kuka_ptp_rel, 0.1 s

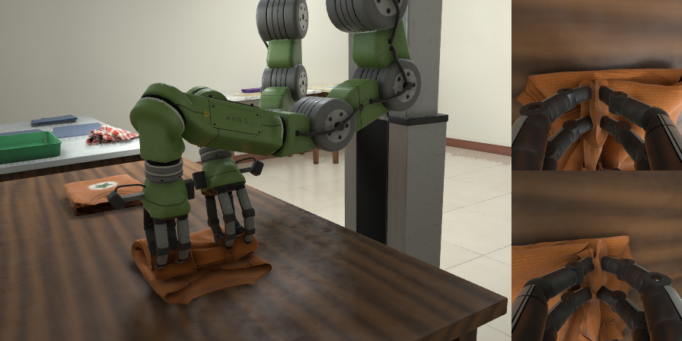R joints -46 0 42 71 156 122 89, 366 210 829, -7 37 -93, -16 91 38, 2, tips 18 -8 146, 18 11 147, -18 5 147, -18 -12 146. L joints 10 -18 76 48 60 -133 139, 495 230 828, 3 -17 -98, 12 -98 17, 3, tips 18 7 147, 18 -12 146, -18 -10 147, -18 10 147. Torso joints 661. Base. Camera 592 994 1156, -32 -92 -24, -94 34 -5

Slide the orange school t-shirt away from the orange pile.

R: PTP_REL {A1 -0.16, A2 0.25, A3 -0.19, A4 -0.17, A5 0.09, A6 -0.23, A7 0.24}
R: GRIP(0.0)
L: PTP_REL {A1 0.29, A2 0.15, A3 -0.04, A4 -0.13, A5 0.04, A6 -0.05, A7 -0.25}
L: GRIP(0.0)
